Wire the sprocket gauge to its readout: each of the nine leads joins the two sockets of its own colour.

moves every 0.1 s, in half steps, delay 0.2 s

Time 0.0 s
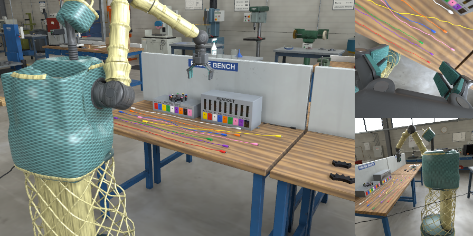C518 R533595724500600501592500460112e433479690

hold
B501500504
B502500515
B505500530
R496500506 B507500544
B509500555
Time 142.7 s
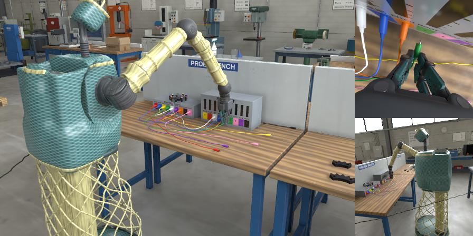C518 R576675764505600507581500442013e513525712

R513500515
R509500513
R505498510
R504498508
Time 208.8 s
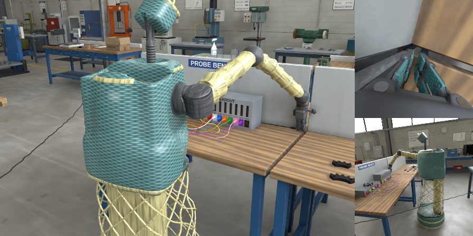C518 R698685754515597521444526421014e601561698

hold
hold
R500502500
R502498502
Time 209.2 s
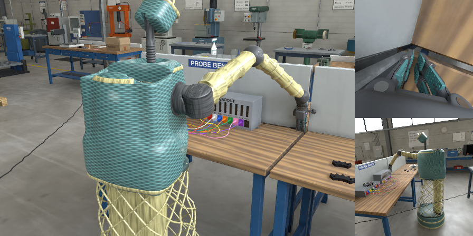C518 R698685754515597521444526421013e602561698

R502496504
R500496504
R496498506
R489498509
R487498511
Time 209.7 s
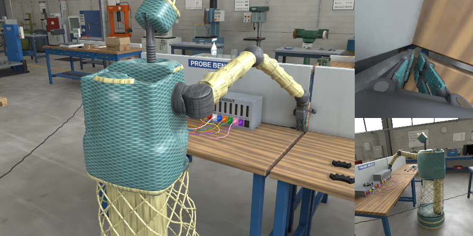C518 R699685755515597521444526421013e601561698

R487498513
R489500509
R494504506
hold
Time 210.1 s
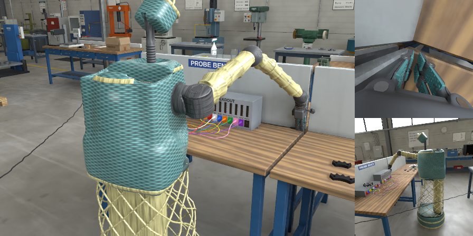C518 R697685756516597521444526421013e600561699

R500504502502500500493
R500504502500500500494
R500502502500500500494
R500502498
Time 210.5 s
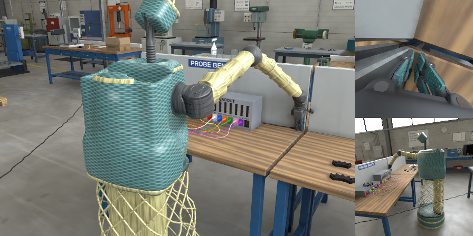C518 R696685757516596521444526421013e600561699

hold
hold
hold
hold
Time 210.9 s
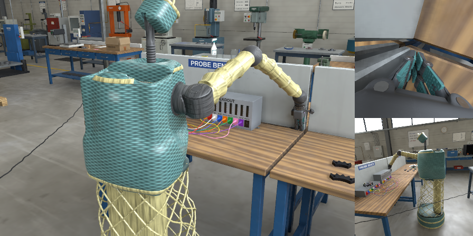C518 R696686757515597521444526421005e600561699

hold
hold
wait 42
R492480492
R481462481498504500500
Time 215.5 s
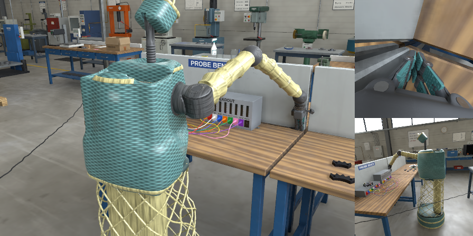C518 R696686757515597521444526421005e600561699

R462460466496516504500
R442476455494528506500e445456523
R432490452492534508500
R432498454491536510500
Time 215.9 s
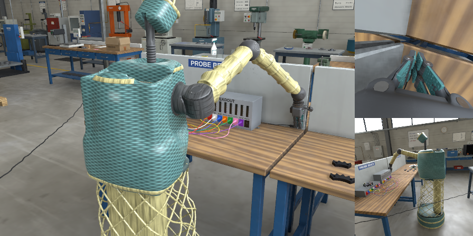C518 R691680751515597518438524426005e596553699

R434502453491536510500
R434500451491536510500
R432498452491536512500
R432500454493536512500
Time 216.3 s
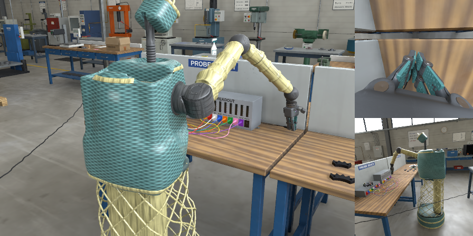C518 R677679741513599509419516443005e584546705

R434500453493538512500
R436502453495536512500e459490514
R436510457495534512500
R444522463497530512500
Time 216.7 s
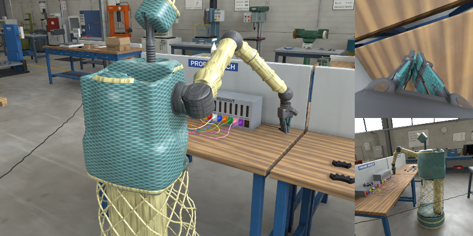C518 R663679731507600502406507466005e574542708

R467530478498518508500
R489534489498506504514
R498524498
R500508502500500500500
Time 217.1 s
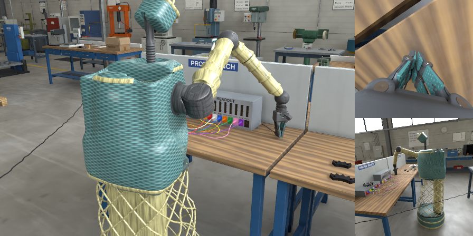C518 R654683724501600501402501483005e569542709

hold
R498496500500500500510
R500482500
R500464506
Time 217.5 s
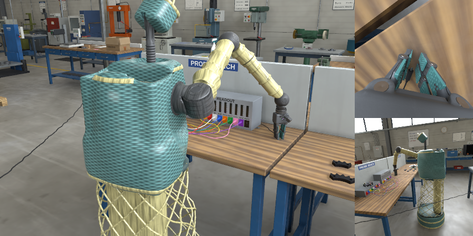C518 R654686724500600500401500483020e570544710

R494454530496500500500
R489456554492500498526
R488466567490500497500
R489478565490500499500
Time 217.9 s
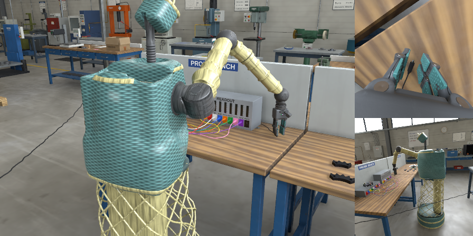C518 R653679728500600498401500483033e567541710

R492486548492500500500
R494490532
R497496516
R498498506500500500500
